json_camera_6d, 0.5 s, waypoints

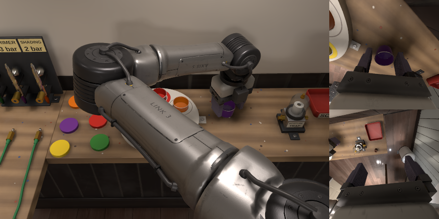R 500 -195 601, 1 66 75, 100 -4 2, 94. L 170 -11 817, 1 66 75, 91 -31 27, 56. Base. Camera 637, -1 -66 -75
{"right": {"position": [0.500, -0.195, 0.601], "rotation": [-0.041, -0.746, 0.665, 0.999, -0.040, 0.017], "gripper": 0.094}, "left": {"position": [0.170, -0.011, 0.817], "rotation": [-0.408, -0.680, 0.609, 0.913, -0.310, 0.265], "gripper": 0.056}, "base": [0.000, 0.000, 0.000]}

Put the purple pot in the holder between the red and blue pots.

{"right": {"position": [0.500, -0.195, 0.601], "rotation": [-0.041, -0.746, 0.664, 0.999, -0.040, 0.017], "gripper": 0.094}, "left": {"position": [0.170, -0.011, 0.818], "rotation": [-0.408, -0.681, 0.608, 0.913, -0.310, 0.265], "gripper": 0.040}, "base": [0.000, 0.000, 0.000]}
